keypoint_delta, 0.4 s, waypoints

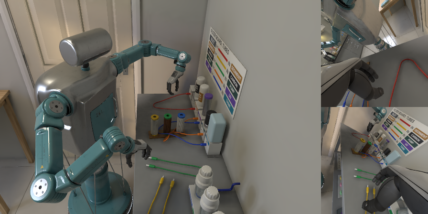R -71 743 652, 0 100 -1, 72 1 69, 58, tips 15 10 124, 21 83 125, 4 83 125. L 113 767 1255, 17 98 2, 73 -14 67, 28, tips 15 -25 124, 21 -68 125, 4 -68 125. Base. Camera 928, 2 58 81, 100 -3 0

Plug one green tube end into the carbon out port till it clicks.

R500500500497500497503500503t500500500i500500500m500500500 L476467424492504460469498499t500500500i500500500m500500500 B500500500
